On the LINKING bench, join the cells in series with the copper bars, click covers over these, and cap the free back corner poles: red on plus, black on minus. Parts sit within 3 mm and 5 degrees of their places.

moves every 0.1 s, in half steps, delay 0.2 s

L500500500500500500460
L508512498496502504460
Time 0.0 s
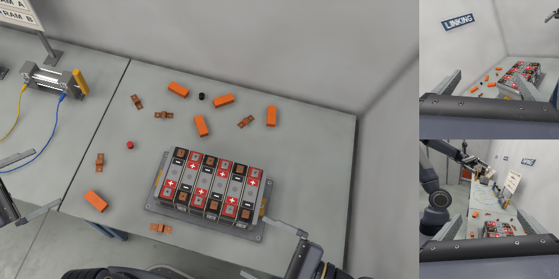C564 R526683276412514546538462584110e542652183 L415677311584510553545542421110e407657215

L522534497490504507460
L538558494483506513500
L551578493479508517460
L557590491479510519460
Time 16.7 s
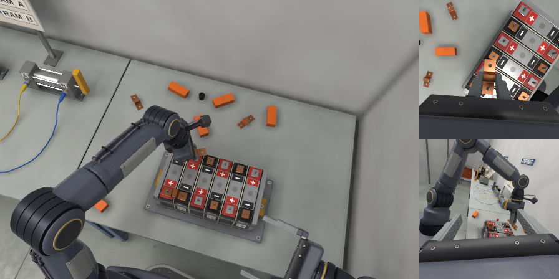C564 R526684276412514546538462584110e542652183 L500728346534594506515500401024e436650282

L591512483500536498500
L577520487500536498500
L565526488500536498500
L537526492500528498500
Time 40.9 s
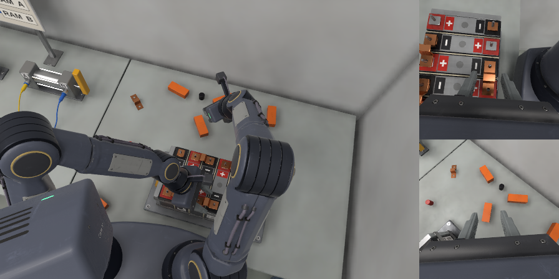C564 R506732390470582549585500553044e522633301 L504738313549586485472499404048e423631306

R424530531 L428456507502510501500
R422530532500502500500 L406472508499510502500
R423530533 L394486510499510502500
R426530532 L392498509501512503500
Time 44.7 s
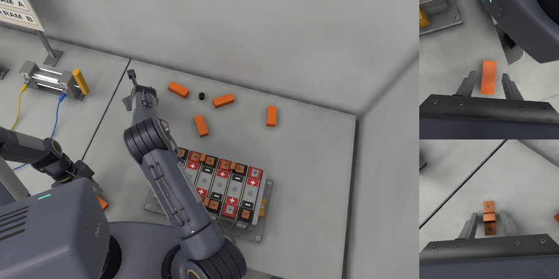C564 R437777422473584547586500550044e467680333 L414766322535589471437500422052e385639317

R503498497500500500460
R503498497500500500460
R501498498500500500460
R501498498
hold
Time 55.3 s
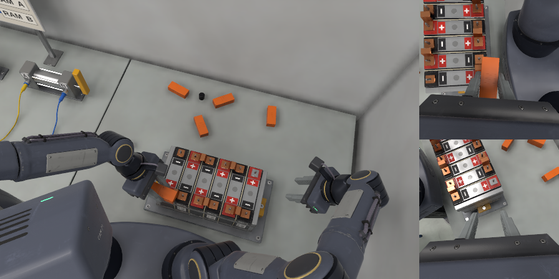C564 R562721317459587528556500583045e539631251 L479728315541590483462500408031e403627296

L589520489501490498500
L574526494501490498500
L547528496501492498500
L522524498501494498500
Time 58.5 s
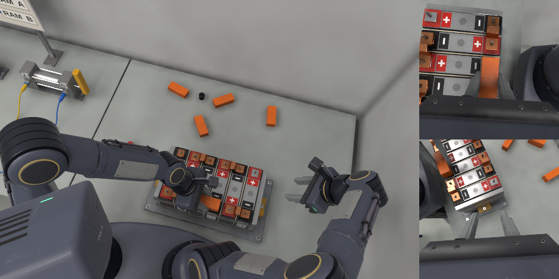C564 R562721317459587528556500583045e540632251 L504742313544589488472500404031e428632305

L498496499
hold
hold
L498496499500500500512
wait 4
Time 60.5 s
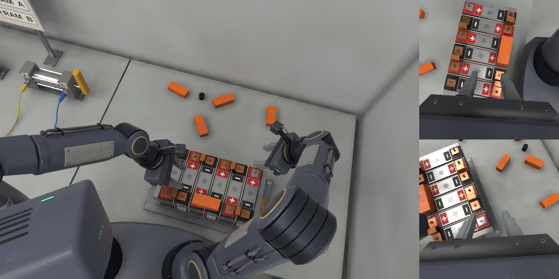C564 R540728348457586527555501584052e530629283 L481723330548588494487500401045e400627295

R438528582 L409484562501486498500
R439528583 L421492556501486498500
R439528583 L442504541501486498500
R439530583502500501500 L465510522500490500500
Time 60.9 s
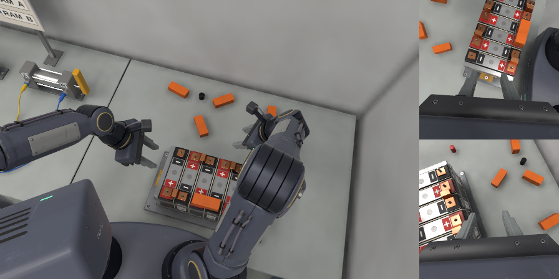C564 R526734366456586528554500584052e523633300 L462719343550587499498500400045e390627291

R441530584 L484506508
R441532584504500502500
R439532583
R439532583501500503500
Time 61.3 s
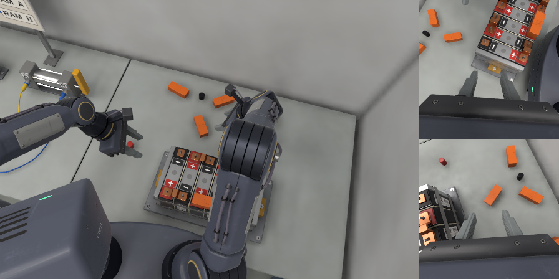C564 R513741385456585527553500585052e516641315 L455721348550587502504500400045e390628291

R440530581
R442532582502500501500e461560557
R442532582504500502500e462564556
R441534584
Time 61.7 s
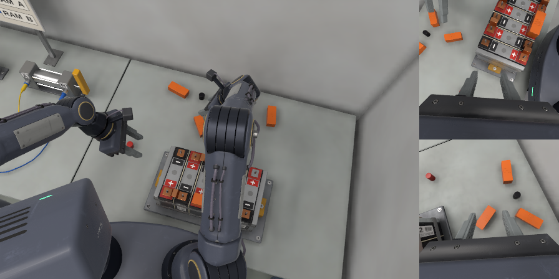C564 R500749402455585527553501585052e508652328 L456721348550587502504500400045e390628291

R441536584
R441538584502500501500
R445536581504498502500
R451536571
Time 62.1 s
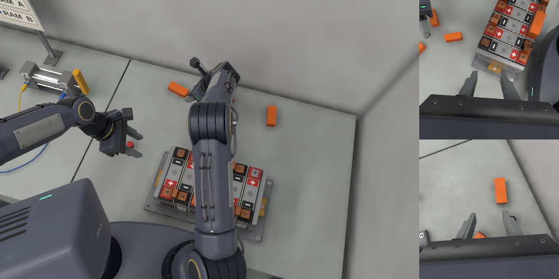C564 R487757420454584528553501585052e501669339 L455721348550587502504500400045e390628291

R463532554
R479520530
R495508513
hold
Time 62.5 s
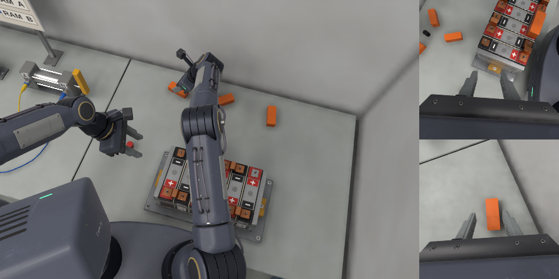C564 R477765434453584528552501586052e498685346 L455721348550587502504500400045e390628291

hold
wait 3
R503496497 L503498497
R504496495
L503498497
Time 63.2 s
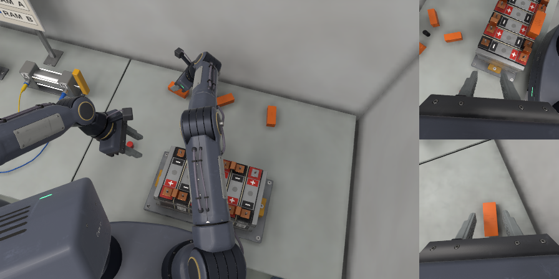C564 R477766435453584528552500585052e499685346 L455721348550587502504500400045e390628291

R501498498
hold
R501502498
R498518499
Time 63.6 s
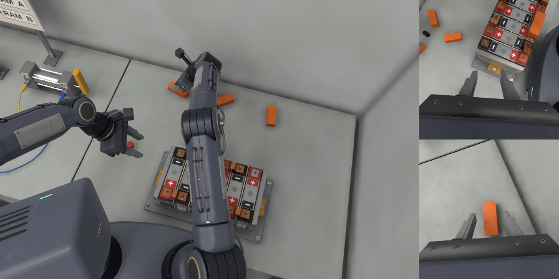C564 R477765435453584528552500585052e499685346 L456721348550587502504500400045e390628291

R497534501
R497542501
R498538499
R499530497
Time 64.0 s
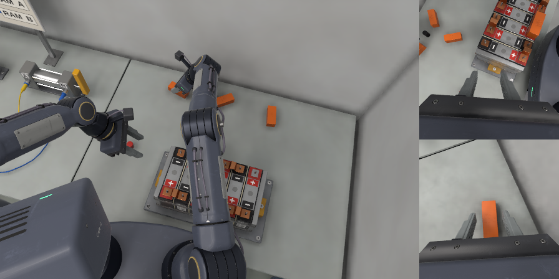C564 R477772436453584528552500585052e499690347 L456721348550587502504500400045e390628291

R501516498
R502506496
hold
hold
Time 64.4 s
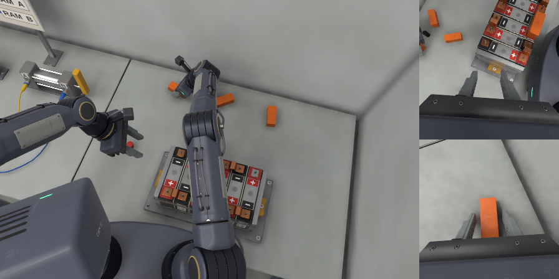C564 R477776435453584528552500585052e499693348 L456721348550587502504500400045e390628291

R501498498500500500460
R501500498500500500460
R501500498500500500460
R501498498502500501460
R501498498502500501468
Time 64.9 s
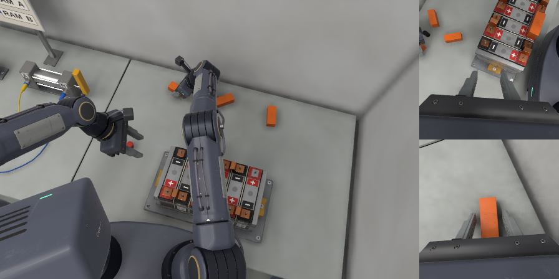C564 R477777435453584528552500585039e499693348 L456721348550587502504500400045e390628291

R501498498500500500500
hold
hold
R505478489
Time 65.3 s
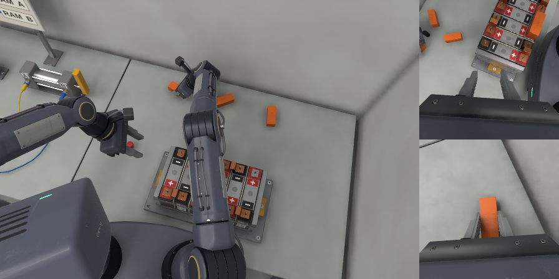C564 R477777436453584529552500585031e500693348 L456721348550587502504500400045e390628291

R508456480
R515438463500496500500e498428480
R525436445500494500500e503416473
R533436431500492500500
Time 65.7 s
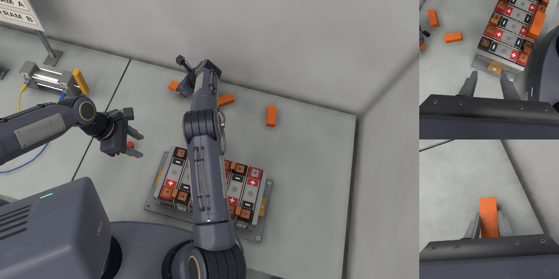C564 R478771433453583529552500586031e499683345 L456721348550587502504500400045e390628291

R537440420498492499500
R542440416498492499500
R542448416498492499500
R541452413499492502500
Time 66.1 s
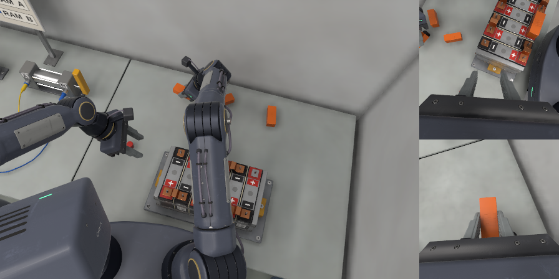C564 R485757418452583527547499588031e503663336 L456721348550587502504500400045e390628291

R544454410499492502500
R544456410498492499500
R544458410498492499500e522446442
R544462410498492499500e525452441
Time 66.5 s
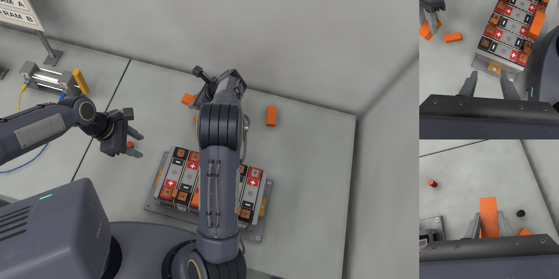C564 R495747399450583524543499590031e511647324 L456721348550587502504500400045e390628291

R545462408498492499500e531454435
R545464406498492499500e533458431
R546466404500492500500e534462430
R545470406500492500500
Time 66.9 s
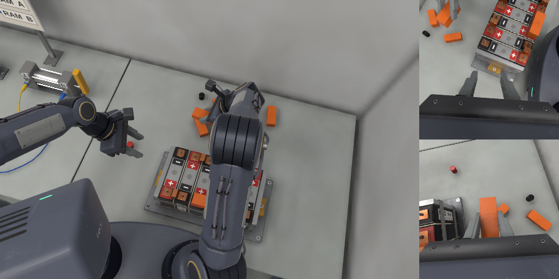C564 R504739380449583521538499593031e517637309 L456721348550587502504500400045e390628291

R547474407498492499500
R548478405498494499500
R547484407498494499500
R542494414498492499500
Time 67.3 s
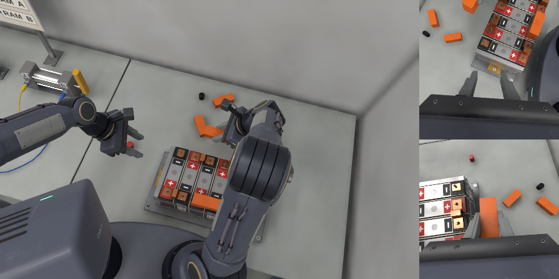C564 R514733360448583519533499594031e525630293 L456721348550587502504500400045e390628291

R537504427498492499500
R525514450498494499500
R513518475500496500500
R505512489
